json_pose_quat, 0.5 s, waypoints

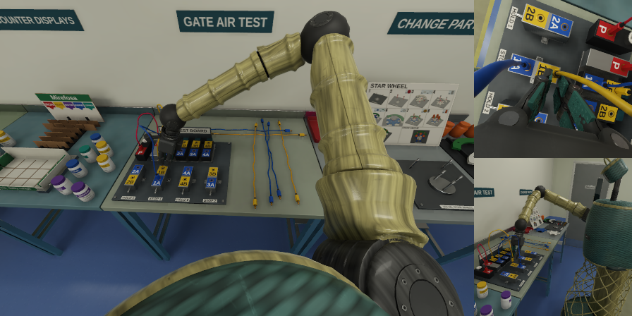R 735 -54 94, 21 31 -93, 84 -54 1, 14. Base. Head -30 46. Camera 120 -41 671, 60 -35 -72, -50 -87 0
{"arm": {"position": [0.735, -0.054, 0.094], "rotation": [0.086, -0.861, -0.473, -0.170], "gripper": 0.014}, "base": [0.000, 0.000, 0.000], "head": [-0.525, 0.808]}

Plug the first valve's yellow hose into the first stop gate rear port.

{"arm": {"position": [0.733, -0.052, 0.086], "rotation": [0.091, -0.859, -0.472, -0.177], "gripper": 0.000}, "head": [-0.523, 0.807]}
